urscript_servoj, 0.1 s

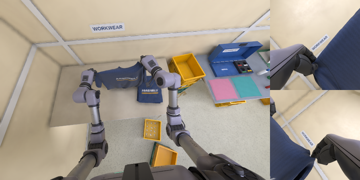R joints 15 3 110 -152 53 147, 597 -101 502, 63 11 -77, 66 44 60, 0, tips 11 57 117, 20 41 119, 5 61 127, -11 51 122, -29 52 109. L joints 7 -1 111 6 -44 -11, 599 252 417, 60 0 -80, -79 13 -60, 0, tips 15 -48 121, 22 -60 126, 5 -58 125, -11 -53 122, -29 -54 109. Torso joints 799. Base. Camera 216 -6 1006, 36 -4 -93, -11 -99 0
servoj([0.2619, 0.0573, 1.9265, -2.6490, 0.9327, 2.5724]) # right
rq_move(255) # right
set_thumb([0.011, 0.057, 0.117]) # right
set_index([0.020, 0.041, 0.119]) # right
set_middle([0.005, 0.061, 0.127]) # right
set_ring([-0.011, 0.051, 0.122]) # right
set_little([-0.029, 0.052, 0.109]) # right
servoj([0.1152, -0.0184, 1.9359, 0.1008, -0.7685, -0.1897]) # left
rq_move(255) # left
set_thumb([0.015, -0.048, 0.121]) # left
set_index([0.022, -0.060, 0.126]) # left
set_middle([0.005, -0.058, 0.125]) # left
set_ring([-0.011, -0.053, 0.122]) # left
set_little([-0.029, -0.054, 0.109]) # left
set_torso([0.799])
set_base([0.000, 0.000, 0.0000])

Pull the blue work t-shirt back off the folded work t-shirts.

servoj([0.2217, 0.0673, 1.9530, -2.6401, 0.9589, 2.5887]) # right
set_thumb([0.020, 0.079, 0.101]) # right
set_index([0.019, 0.034, 0.115]) # right
set_middle([0.005, 0.045, 0.119]) # right
set_little([-0.029, 0.051, 0.109]) # right
servoj([0.0702, -0.0207, 1.9611, 0.0965, -0.7838, -0.1916]) # left
set_thumb([0.022, -0.080, 0.099]) # left
set_index([0.020, -0.035, 0.114]) # left
set_middle([0.005, -0.045, 0.119]) # left
set_little([-0.030, -0.054, 0.109]) # left
